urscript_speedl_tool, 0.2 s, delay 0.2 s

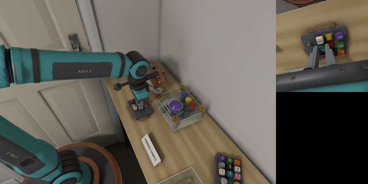R -33 592 513, 0 100 0, -38 0 93, 16. Camera 632, -5 70 71, 100 7 0

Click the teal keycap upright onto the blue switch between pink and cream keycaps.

speedl(in_tool([-0.001, 0.001, -0.032, 0.00, 0.00, 0.00]), a=5)
rq_move(254)
